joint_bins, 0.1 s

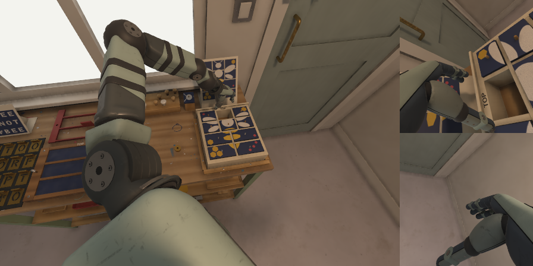R joints 153 -12 -60 123 -57 -9 -17, 429 -355 360, 0 0 -100, 100 0 0, 81, tips 13 -10 103, 18 89 104, 3 90 105, -11 90 102. L joints 118 56 27 96 17 6 -64, 542 358 118, 1 2 -100, -98 19 0, 78, tips 13 6 105, 20 -85 106, 5 -85 105, -8 -34 55. Torso joints 796. Base. Head 47 58. Camera 100 52 715, 36 38 -85, 73 -69 0

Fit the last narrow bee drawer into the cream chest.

128 128 128 128 128 128 128 255 128 128 128 128 128 128 128 128 128 128 128 128 134 135 125 136 137 142 142 247 128 128 128 128 128 128 128 128 128 128 128 128 128 128 128 128 128 128
